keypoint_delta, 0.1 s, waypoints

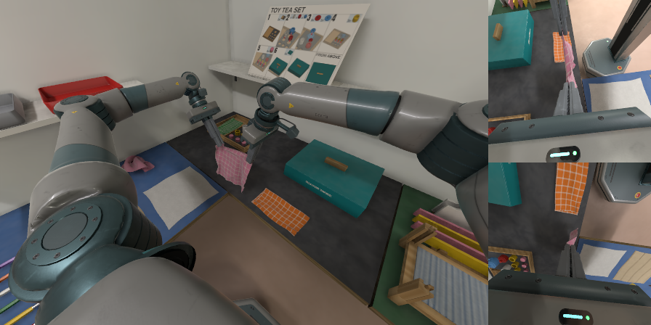R 24 396 454, -20 96 19, -68 0 -73, 2. L -103 410 573, 44 80 -40, -68 0 -74, 2. Base. Head 38 42. Camera 1377, 0 67 74, 100 0 0

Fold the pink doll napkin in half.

R522520522497500498503500505 L521519523501502505495502498 B500500500 E495501
